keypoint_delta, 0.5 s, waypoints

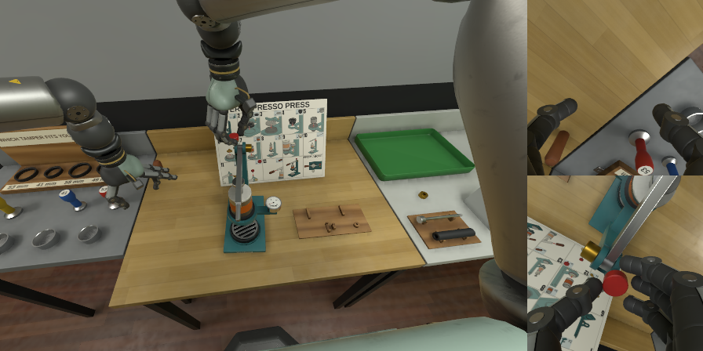R -76 324 434, 0 100 0, -75 0 -66, 28, tips 0 -22 145, 23 13 144, 0 24 147, -23 14 144. L -362 495 370, -1 100 3, -68 1 -73, 74, tips 0 47 145, 23 -102 129, 0 -45 146, -23 -101 131. Base. Camera 642, 0 74 67, 100 0 0

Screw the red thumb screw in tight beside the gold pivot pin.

R501500500458501521542500479t500495500i500510502m500501500r500510502 L500500500498500497504500503t500500500i500500500m500499500r500498498 B500500500
